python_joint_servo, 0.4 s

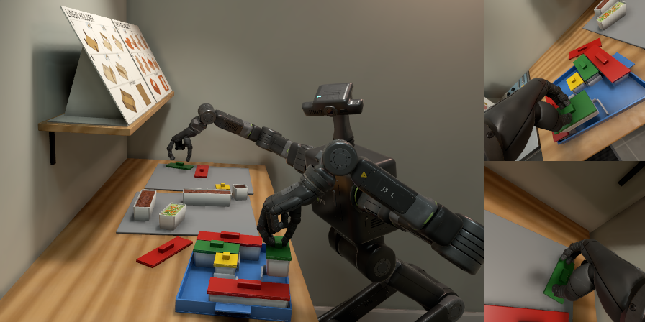R joints 117 89 -81 92 71 -80 33, 488 -596 907, 0 1 -100, 85 -52 -1, 52, tips 15 13 124, 24 80 125, 6 80 125, -10 40 66, -21 39 60. L joints 130 80 -83 110 99 -82 9, 473 358 975, 1 2 -100, -92 39 0, 11, tips 15 -35 124, 23 -61 125, 7 -60 125, -10 -43 56, -22 -42 51. Torso joints 125. Base. Camera 857 1115 1365, -34 -90 -25, -94 34 7
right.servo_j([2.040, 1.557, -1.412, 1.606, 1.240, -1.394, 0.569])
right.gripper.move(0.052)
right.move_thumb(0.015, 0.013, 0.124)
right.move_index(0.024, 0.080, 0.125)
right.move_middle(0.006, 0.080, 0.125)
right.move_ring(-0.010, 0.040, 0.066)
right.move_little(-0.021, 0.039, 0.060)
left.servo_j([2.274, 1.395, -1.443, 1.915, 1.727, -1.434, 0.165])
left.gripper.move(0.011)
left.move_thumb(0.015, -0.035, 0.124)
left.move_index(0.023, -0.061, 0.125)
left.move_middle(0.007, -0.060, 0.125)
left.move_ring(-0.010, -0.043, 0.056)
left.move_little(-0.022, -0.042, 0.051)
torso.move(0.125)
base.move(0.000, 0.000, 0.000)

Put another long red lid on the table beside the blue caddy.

right.servo_j([2.024, 1.565, -1.406, 1.553, 1.215, -1.379, 0.566])
right.move_thumb(0.015, 0.014, 0.124)
right.move_index(0.023, 0.081, 0.125)
right.move_ring(-0.010, 0.040, 0.067)
left.servo_j([2.274, 1.395, -1.442, 1.914, 1.728, -1.435, 0.165])
left.gripper.move(0.000)
left.move_thumb(0.015, -0.055, 0.117)
left.move_index(0.022, -0.053, 0.123)
left.move_middle(0.006, -0.048, 0.120)
left.move_ring(-0.010, -0.043, 0.055)
left.move_little(-0.021, -0.041, 0.052)
